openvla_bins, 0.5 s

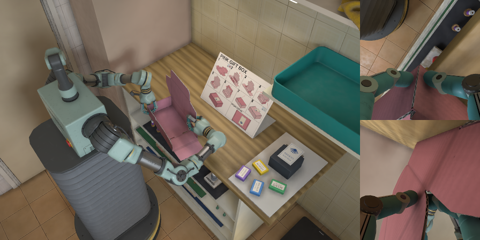R 51 -10 1721, -57 -44 69, -82 40 -42, 4, tips 0 -12 145, 5 5 142, -10 6 144. L -175 -52 1857, 6 71 70, -23 -68 70, 10, tips 0 13 142, 12 -11 142, -6 -7 141. Base. Camera 2191, -5 -65 -76

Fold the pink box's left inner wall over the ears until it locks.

136 141 118 126 128 128 53 128 120 129 138 132 131 121 132 130 127 126 125 109 149 111 0 128 128 128 128 128 128 128 128 128 128 128 128
